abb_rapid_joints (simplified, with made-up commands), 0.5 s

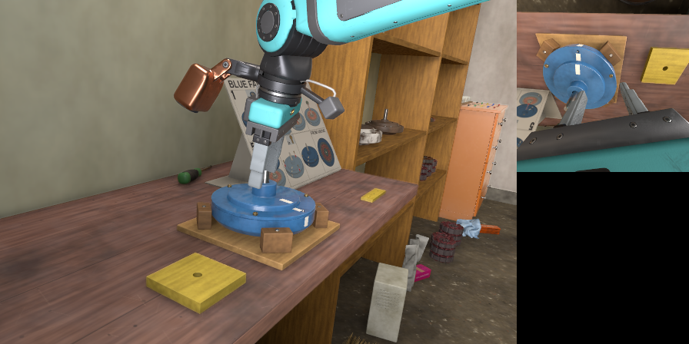R joints 21 -15 117 -1 66 -35, 510 -175 133, 19 -9 -98, -24 96 -13, 60. Camera 182 353 297, 52 -81 -26, -83 -55 7
MoveAbsJ [20.9,-15.0,117.4,-1.0,65.7,-35.0], v10, fine, tool0;
g_MoveTo 60.4;

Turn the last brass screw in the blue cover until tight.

MoveAbsJ [25.3,-17.6,112.6,-0.2,67.0,-32.2], v200, fine, tool0;
